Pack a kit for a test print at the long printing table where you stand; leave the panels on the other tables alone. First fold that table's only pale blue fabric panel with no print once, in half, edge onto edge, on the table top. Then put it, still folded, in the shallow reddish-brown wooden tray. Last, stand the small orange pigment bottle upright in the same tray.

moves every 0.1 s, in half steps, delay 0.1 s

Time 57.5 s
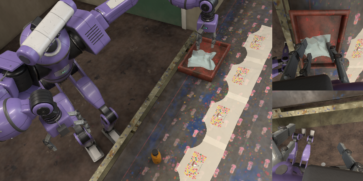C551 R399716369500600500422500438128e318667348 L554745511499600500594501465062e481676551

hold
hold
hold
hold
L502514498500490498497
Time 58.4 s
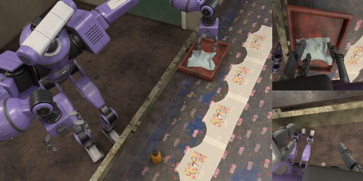C551 R399716369500600500422500438128e318667348 L555753509501600500598499480063e482676549

L490530499
L488522501
L488520503
L490520501
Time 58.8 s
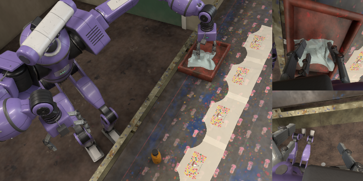C551 R399716369500600500422500438128e318667348 L553760509501600500599499485063e482675549

L492518501500500500506
L496512502
L502506502500500500512
L508508499
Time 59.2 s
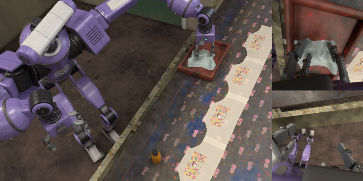C551 R398716369500600500422500438128e318667348 L552762509501600500599499485062e481675549

L510508499500500500518
L508506499
L508504499500500498506
L508506499
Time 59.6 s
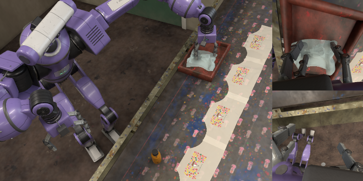C551 R399716369500600500422500438128e318667348 L553763508501600499599499485083e483675548

L508506499502500500506
L510506499
L508504499500500498506
L508506499
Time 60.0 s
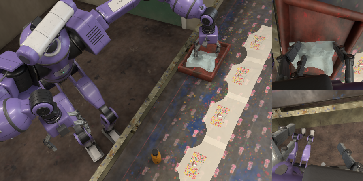C551 R399716369500600500422500438128e318667348 L555763508500600500599500485096e484675545

L508506499
hold
hold
L504492500
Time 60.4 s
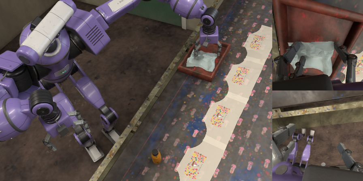C551 R398716369500600500422500438128e318667348 L556764508501600499599499485101e484675544

L502476500
L500454498
L500438500
L500444500
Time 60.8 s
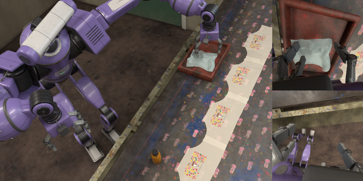C551 R399716369500600500422500438128e318667348 L556756508502600499599498485100e483675547

L502460500
L502478500
hold
hold
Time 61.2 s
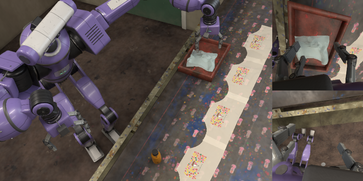C551 R399716369500600500422500438128e318667348 L556749508502600500599498485100e482675549

hold
L496500498500512500500
L490500499500528500503e498496504
L484498497500548502500
L478498496500566502504
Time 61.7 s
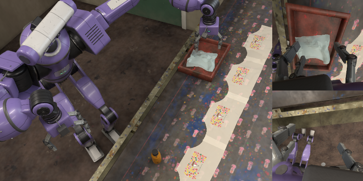C551 R399716369500600500422500438128e318667348 L555749508502600499597498475100e482675549

L475496492500578500500
L473498494500582500506
L473498494500582502500e489502515
L471500494502582502500e491500513
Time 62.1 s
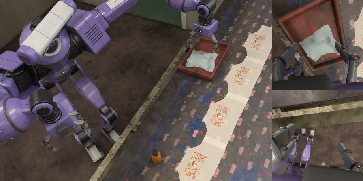C551 R399716369500600500422500438128e318667348 L550748507501600499568499427106e479677553

L471500494502582502500e491504513
L473500494500582500503e491508515
L473502494500582500500e489504515
L473502494500582502500
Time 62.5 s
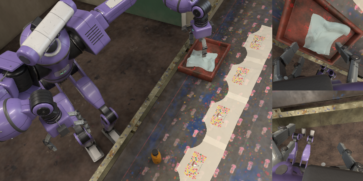C551 R399716369500600500422500438128e318667348 L544748505500600500512500401109e477678556

L476502496500578502500
L477502494498572500500
L482502496500554500500
L488502497500534500500
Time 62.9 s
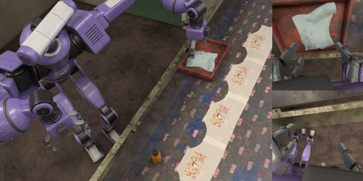C551 R399716369500600500422500438128e318667348 L538749504500600500454500411109e475679559

L494502499500518502500
hold
hold
L502512500500500500500
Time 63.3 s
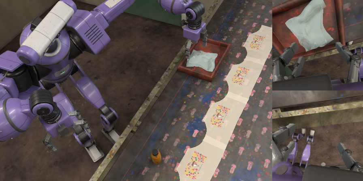C551 R399716369500600500422500438128e318667348 L537749504499600500439500421109e475680560

L502528498500502500500
L502540498500504500500
L502546498e503494494
L500540500500502498500
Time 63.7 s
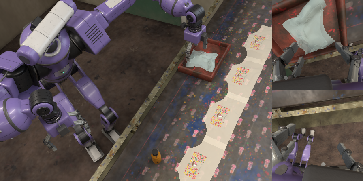C551 R399716369500600500422500438128e318667348 L537754503499600500438500422109e476680559

L498530500
L500524500
L500522500
L500522500
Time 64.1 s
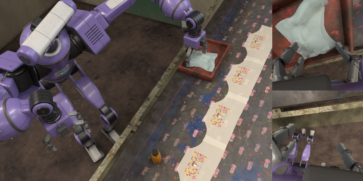C551 R399716369500600500422500438128e318667348 L537762503500600500437500422109e476679558

L500518500
L500510500
L500508500500500502497
L500508500500500502490
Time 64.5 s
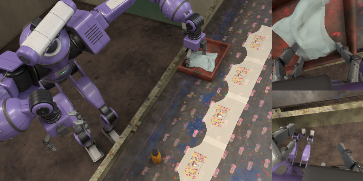C551 R398716369500600500422500438128e318667348 L537765503500600500437500422110e477680557

L500508500500500502490
L500508500500500502490
hold
hold
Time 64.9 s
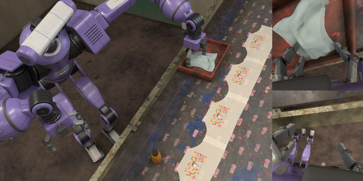C551 R398716369500600500422500438128e318667348 L537764503500600500437500422101e477679557

hold
L498512502500500502496
L498510502
L498510502500500502494
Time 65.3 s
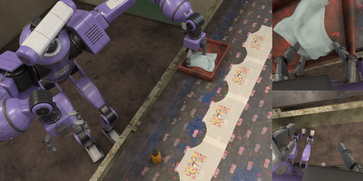C551 R398716369500600500422500438128e318667347 L537764503500600500437500422099e477679557

hold
L498510502500500502494
hold
L498510502500500502495
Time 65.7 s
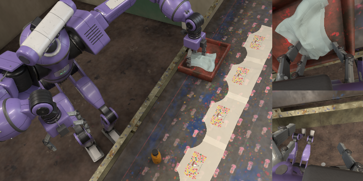C551 R398716369500600500422500438128e318667348 L537763503500600500437500422089e477680557

hold
L498510502500500502495
hold
L498510500500500502495
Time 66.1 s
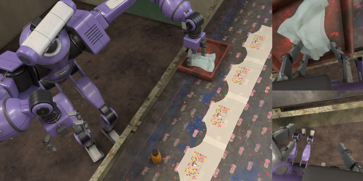C551 R398716369500600500422500438128e318667348 L537763503500600500437500422080e477680558

L496508500
hold
L498508502
L498502502
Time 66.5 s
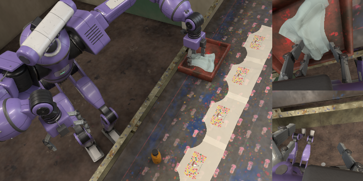C551 R398716369500600500422500438128e318667348 L537762502501600500437500422075e477680558

L498490502
L498470502
L500450500
L500446500
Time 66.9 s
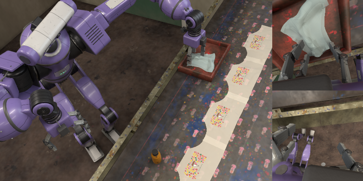C551 R399716369500600500422500438128e318667348 L537758503500600500437500422075e476680559

L500456500e496490502
L500474500e498490500
L500490500e500498500
hold
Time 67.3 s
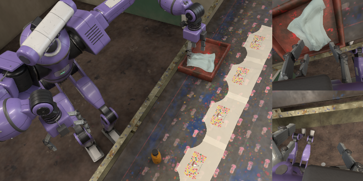C551 R399716369500600500422500438128e318667348 L537750503500600500437500422075e475679560

hold
hold
L502502498500508500503
L506504498500518500500
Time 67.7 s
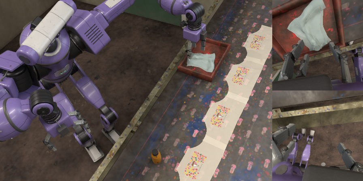C551 R399716369500600500422500438128e318667348 L537750503500600500437500423075e475679559

L510508495500524500500
L512510495500530500504
L510510495500534500500
L510508495500534500500
